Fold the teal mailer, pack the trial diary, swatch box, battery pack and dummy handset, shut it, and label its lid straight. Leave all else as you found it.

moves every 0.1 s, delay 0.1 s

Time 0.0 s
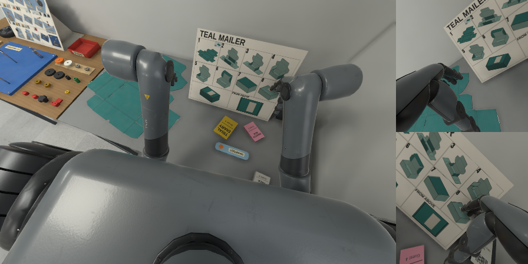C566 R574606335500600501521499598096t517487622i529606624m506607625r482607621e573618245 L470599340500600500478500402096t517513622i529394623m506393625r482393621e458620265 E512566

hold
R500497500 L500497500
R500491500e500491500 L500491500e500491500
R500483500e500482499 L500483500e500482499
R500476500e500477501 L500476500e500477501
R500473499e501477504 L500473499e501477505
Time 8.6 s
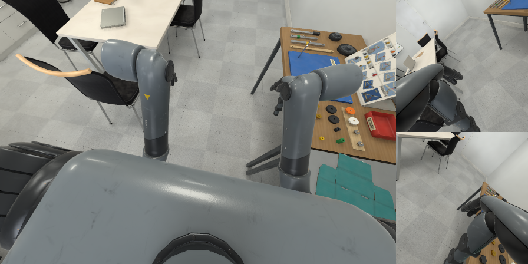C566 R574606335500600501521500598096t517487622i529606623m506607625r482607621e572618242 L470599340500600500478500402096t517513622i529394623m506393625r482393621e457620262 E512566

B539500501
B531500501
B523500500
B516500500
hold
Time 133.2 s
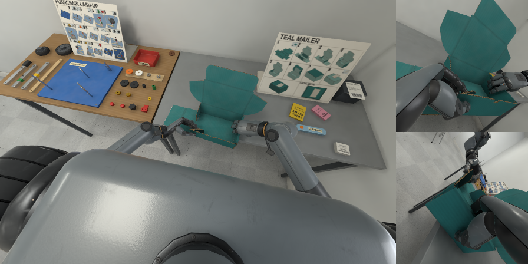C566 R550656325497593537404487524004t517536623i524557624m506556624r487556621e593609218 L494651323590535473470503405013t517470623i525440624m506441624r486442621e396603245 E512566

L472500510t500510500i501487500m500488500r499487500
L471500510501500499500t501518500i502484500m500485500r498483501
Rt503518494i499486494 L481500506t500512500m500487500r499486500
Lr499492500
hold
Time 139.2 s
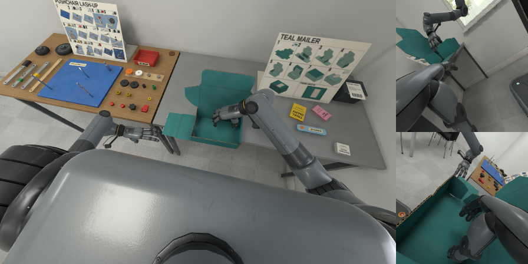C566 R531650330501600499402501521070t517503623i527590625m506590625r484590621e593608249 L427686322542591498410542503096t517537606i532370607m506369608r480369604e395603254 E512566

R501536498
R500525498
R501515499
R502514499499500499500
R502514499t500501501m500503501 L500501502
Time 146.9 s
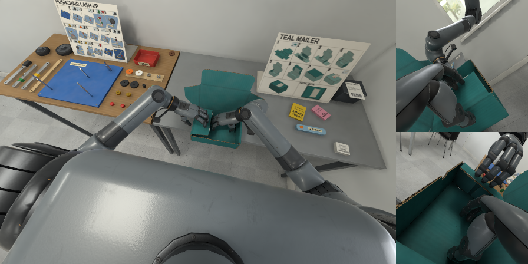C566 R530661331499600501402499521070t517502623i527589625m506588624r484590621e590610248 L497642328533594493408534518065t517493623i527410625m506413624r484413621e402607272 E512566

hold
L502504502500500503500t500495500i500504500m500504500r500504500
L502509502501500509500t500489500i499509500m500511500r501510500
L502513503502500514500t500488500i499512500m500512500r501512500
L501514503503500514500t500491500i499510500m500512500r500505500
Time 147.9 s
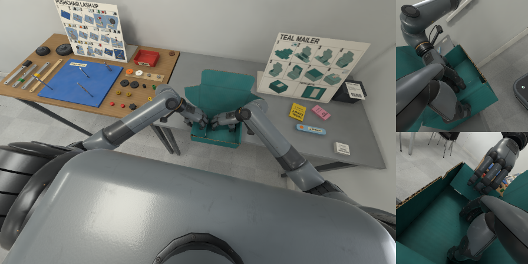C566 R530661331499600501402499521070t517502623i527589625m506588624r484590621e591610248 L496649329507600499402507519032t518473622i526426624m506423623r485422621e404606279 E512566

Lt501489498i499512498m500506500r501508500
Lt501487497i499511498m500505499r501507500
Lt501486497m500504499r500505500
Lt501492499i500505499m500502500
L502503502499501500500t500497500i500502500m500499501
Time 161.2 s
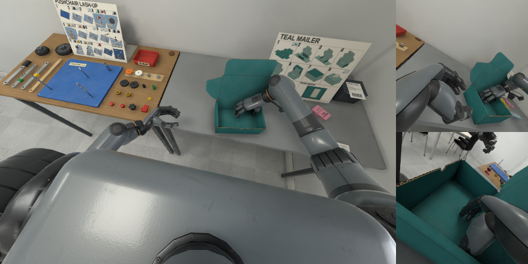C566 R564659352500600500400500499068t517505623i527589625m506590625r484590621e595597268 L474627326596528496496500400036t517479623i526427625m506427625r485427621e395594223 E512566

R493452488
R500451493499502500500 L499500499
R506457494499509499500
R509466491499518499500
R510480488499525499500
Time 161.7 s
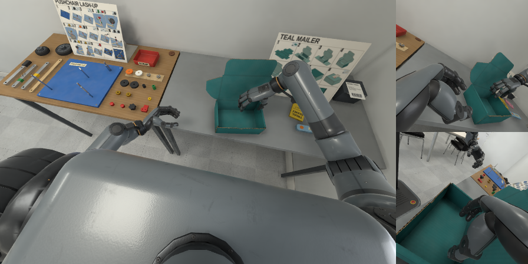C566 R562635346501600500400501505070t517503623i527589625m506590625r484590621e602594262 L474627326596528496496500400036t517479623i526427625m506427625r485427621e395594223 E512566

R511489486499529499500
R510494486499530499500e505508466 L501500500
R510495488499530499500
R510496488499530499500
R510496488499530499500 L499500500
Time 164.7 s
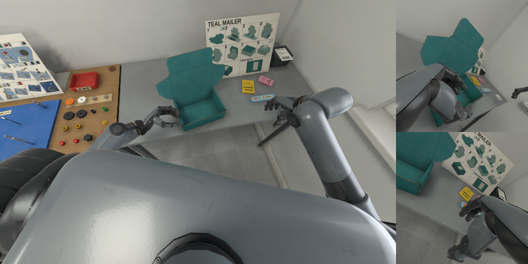C566 R577623328500600493496507600070t517503623i527589625m506590625r484590621e602603225 L474627326596528496496500400036t517479623i526427625m506427625r485427621e395594223 E512566

B500500416
B500500416
B500500419
B500500422
B500500426
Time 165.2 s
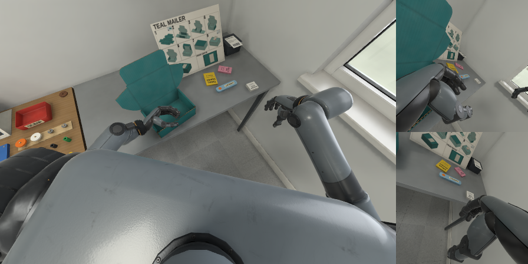C566 R577623328500600493496507600070t517503623i527589625m506590625r484590621e602603225 L474627326596528496496500400036t517479623i526427625m506427625r485427621e395594223 E512566

B500500429
B500500434
B500500440
B500500448
B500500456
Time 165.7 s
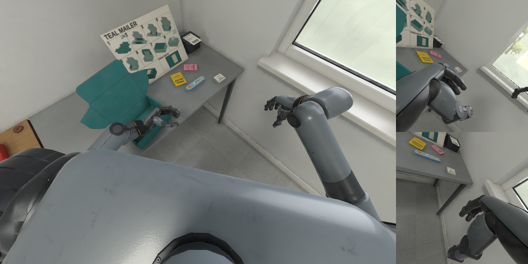C566 R577624328500600493496507600070t517503623i527589625m506590625r484590621e602603225 L474627326596528496496500400036t517479623i526427625m506427625r485427621e395594223 E512566

L499500500 B500500463
R499500501 B500500471
B500500481
L499500500 B500500490
R499500500 B503500497
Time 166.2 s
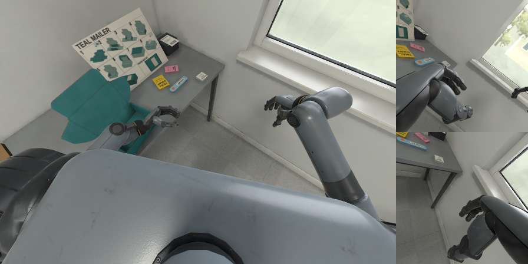C566 R577624328500600493496507600070t517503623i527589625m506590625r484590621e602603225 L474627326596528496496500400036t517479623i526427625m506427625r485427621e395594223 E512566

B511500500
B524500501
B536500500
B547500499
B556500499
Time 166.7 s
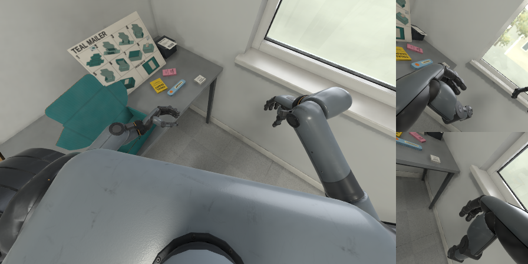C566 R577623328500600493496507600070t517503623i527589625m506590625r484590621e602603226 L474627327596528496496501400036t517479623i526427625m506427625r485427621e395594224 E512566

B562500500
B563500500
B562500499
R500499499 B560500499
B552500499
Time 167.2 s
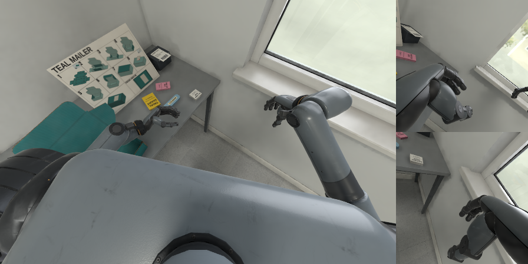C566 R577624328500600493496507600070t517503623i527589625m506590625r484590621e602603225 L474627326596528496496500400036t517479623i526427625m506427625r485427621e395594223 E512566

B544500500
B533500500
B520500500
B507500501
L499498496 B500500505
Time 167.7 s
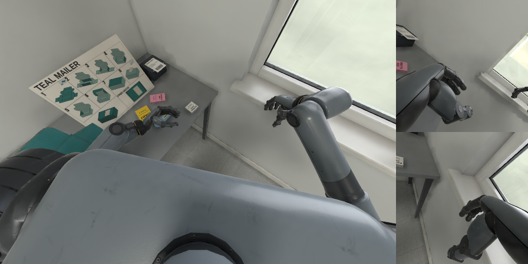C566 R577624327500600492496508600070t517503623i527589625m506590625r484590621e602603224 L474628326596528496496500400036t517479623i526427625m506427625r485427621e395594222 E512566

B499500512
B499500521
B500500530
R499501502 B500500537
L499500500 B500500543
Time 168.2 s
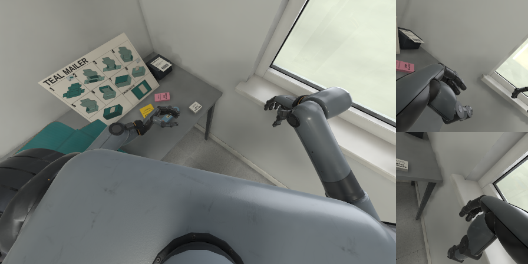C566 R577624328500600493496507600070t517503623i527589625m506590625r484590621e602603225 L474627326596528496496500400036t517479623i526427625m506427625r485427621e395594223 E512566

R499499500 B500500548
B500500555
B500500560
B500500566
L499500500 B500500571
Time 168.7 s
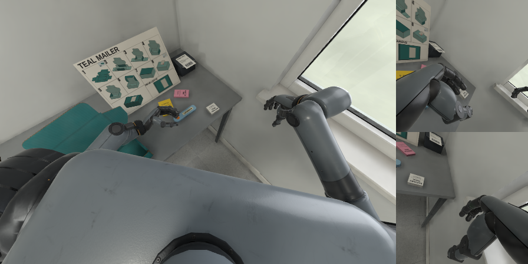C566 R577623328500600493496507600070t517503623i527589625m506590625r484590621e602603225 L474627326596528496496500400036t517479623i526427625m506427625r485427621e395594223 E512566

B500500575
B500500579
R499500500 B500500580
B500500583
L500500499500499500500 B500500585
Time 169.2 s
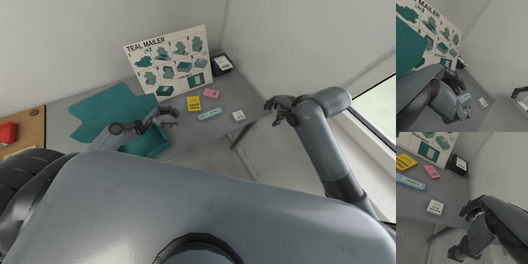C566 R577624328500600493496507600070t517503623i527589625m506590625r484590621e602603225 L474627326596528496496500400036t517479623i526427625m506427625r485427621e395594223 E512566

B500500586
B500500585
B500500584
B500500583
B500500581
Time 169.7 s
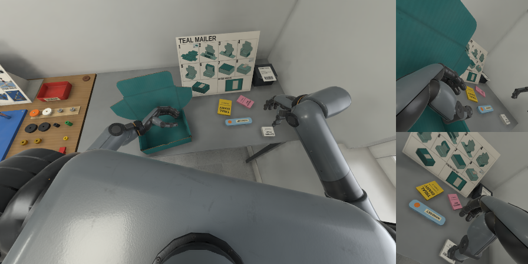C566 R577624328500600493496507600070t517503623i527589625m506590625r484590621e602603226 L473627326596528497497500400036t517479623i526427625m506427625r485427621e395594222 E512566

B500500578
B500500573
B500500569
B500500563
B500500558
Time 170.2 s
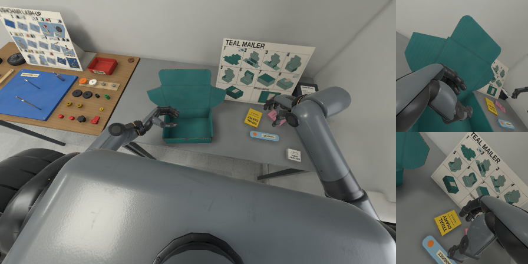C566 R577624328500600493496507600070t517503623i527589625m506590625r484590621e602603225 L474627326596528497497500400036t517479623i526427625m506427625r485427621e395594222 E512566

L501500500 B500500553
R501500499 B500500546
B500500539
B500500532
L501499500500501500500 B500500525
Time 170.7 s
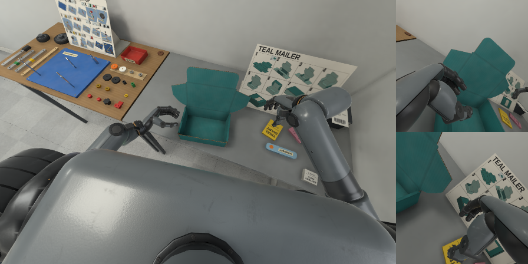C566 R577624328500600493496507600070t517503623i527589625m506590625r484590621e602603225 L474627326596528497497500400036t517479623i526427625m506427625r485427621e395594222 E512566

B500500516
R501500500 L501500501 B500500508
hold
hold
hold
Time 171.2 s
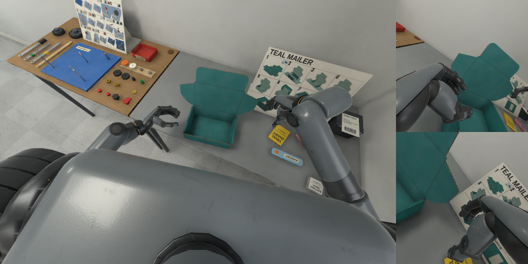C566 R577624328500600493496507600070t517503623i527589625m506590625r484590621e602603225 L474627326596528496496500400036t517479623i526427625m506427625r485427621e395594223 E512566

hold
E499500
E483499
E454496
E422493
E400492
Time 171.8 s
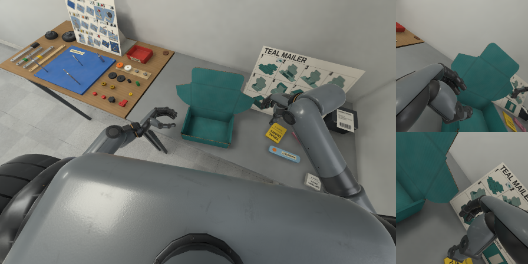C566 R571624333501600493490507599070t517503623i527589625m506590625r484590621e603603232 L468627325596528502502500400036t517479623i526427625m506427625r485427621e396594216 E508565

E397492
E416493
hold
hold
hold
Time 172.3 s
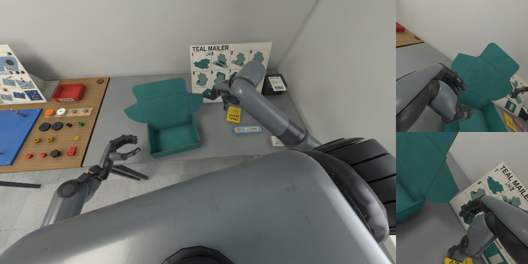C564 R521624355504600494446507584070t517503623i527589625m506590625r484590621e594604279 L433628302585528545547500412036t517479623i526427625m506427625r485427621e417595172 E482563

hold
hold
hold
hold
R513509504500489501500t500497500i500504500m500504500r500504500 L493500498
R527519509501477502500t500491500i501509500m500509500r499509500 L487500496
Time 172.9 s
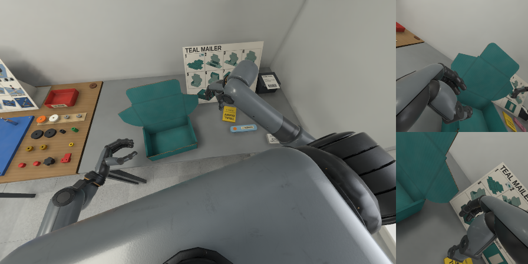C563 R518624356504600494442507581070t517503623i527590625m506590625r484590621e593604282 L431628300584528547549500413036t517479623i526427625m506427625r485427621e419595170 E480563

R534522511501473503500t500487499i501510500m500513499r499513500 L486499495
R535521511501474503500i501507500m500510500 L486499496
R534521511501474503500i500504500 L485500496
R532521511502473502500i500503500 L484500496
R532521512502473502500 L484500495
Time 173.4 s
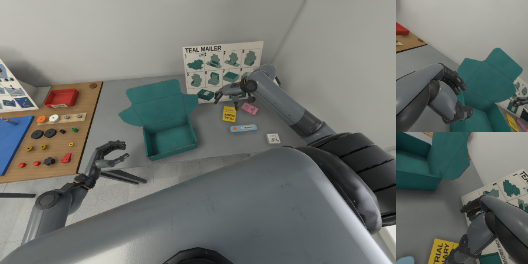C563 R536636362501600498410502544096t516490622i529602625m506604625r482604621e603595278 L422628297583528547549500413036t517479623i526427625m506427625r485427621e419595170 E480563

R530519511501475503500 L486500495
R518512506501485502500 L491500497
R507504502
R501500500500499500500
hold
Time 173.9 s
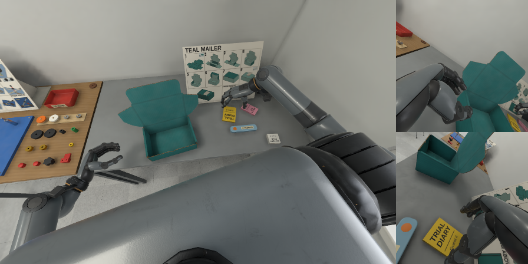C563 R545643366498600501401498517096t516490622i529602625m506604625r482604621e603592282 L418628296583528547549500413036t517479623i526427625m506427625r485427621e419595170 E480563

hold
hold
hold
L500500499
hold
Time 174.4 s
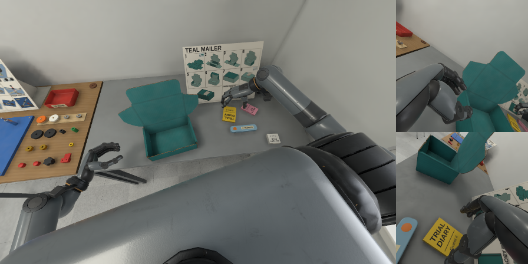C563 R545643366498600500401498516096t516490622i529602625m506604625r482604621e603592282 L418628296584528547549500413036t517479623i526427625m506427625r485427621e419595170 E480563

L500500499
hold
hold
R497516500500501500500
R494532500500502500500
R494536499
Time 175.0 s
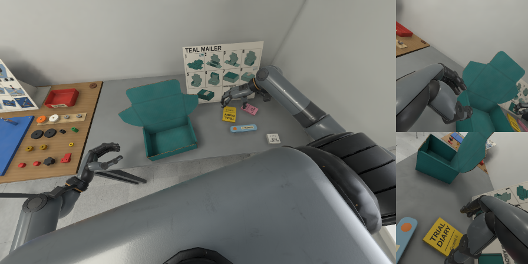C563 R545645366498600500401498517096t516490622i529602625m506604625r482604621e603593283 L418628295584528547549500413036t517479623i526427625m506427625r485427621e420595170 E480563

R496530500500501500500
R498525500
R499519500
R500511499
hold
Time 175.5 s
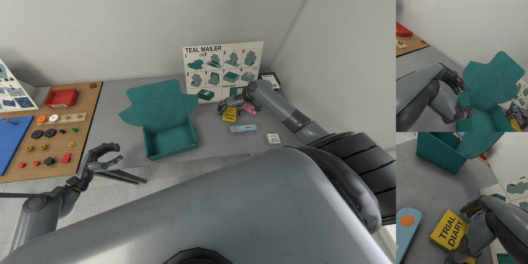C563 R543661366498600500402498519096t516490622i529602625m506604625r482604621e598598283 L418628295583528547549500413036t517479623i526427625m506427625r485427621e420595170 E480563

hold
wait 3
R500499500
hold
hold
hold
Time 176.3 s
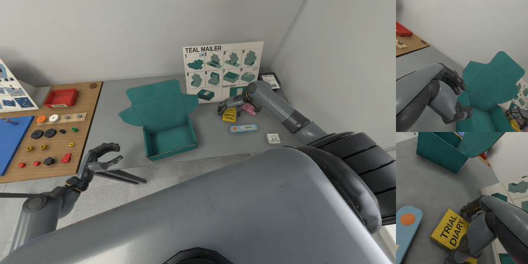C563 R543661366498600500402498519096t516490622i529602625m506604625r482604621e598598282 L418628295584528547549500413036t517479623i526427625m506427625r485427621e420595170 E480563

R501503500
R502506501
R502505501
hold
hold
R500503501t500507501i500498500m500496500r500498500
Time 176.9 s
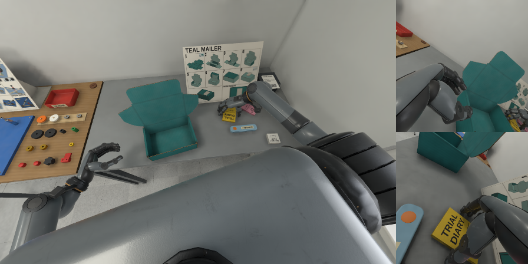C563 R544662366497600501402497518096t516490622i529602625m506605624r482604621e598599283 L418628296584528547549500413036t517479623i526427625m506427625r485427621e420595171 E480563

R500501500t500513501i499493500m500491500r501493500
R500499500t500515501i499490500m500487501r501489500
R501499500m500487501r501489500
R500499500500500499500i499493499m500494500r501491500
Rt500501500i500504499m500495500r500496500
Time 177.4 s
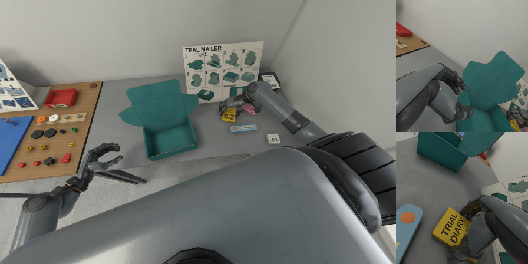C563 R544662366498600500402498519073t517503624i528592625m506594625r483593621e598598282 L418628295584528547549500413036t517479623i526427625m506427625r485427621e420595170 E480563

R501500500t500503500i500502500m500499500r500501500
Rt501509500i500499500r500501500
R501499500t501514500i500494501m500498500
R500493500t501516500i499492501m500495500r500498500
R499486499t500514500
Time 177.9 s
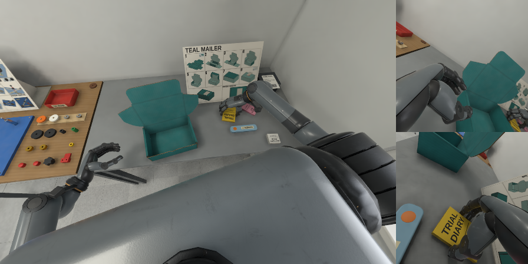C563 R544662366499600500402499519070t517505623i528592625m506592625r483592621e598598282 L418628295584528547549500413036t517479623i526427625m506427625r485427621e420595170 E480563

R497480498
R495475496
R493470494
R493470493
R495481495
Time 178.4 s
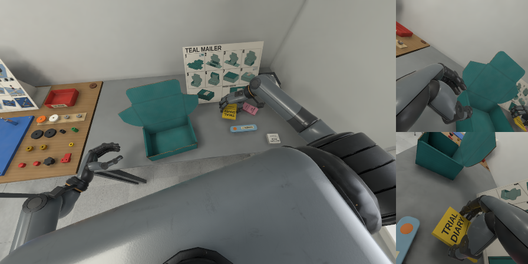C563 R542650364499600500402499519069t516506624i528592625m506592625r483591621e602595281 L418628295584528547549500413036t517479623i526427625m506427625r485427621e420595170 E480563

hold
hold
hold
hold
R487494488500513500500e501506483
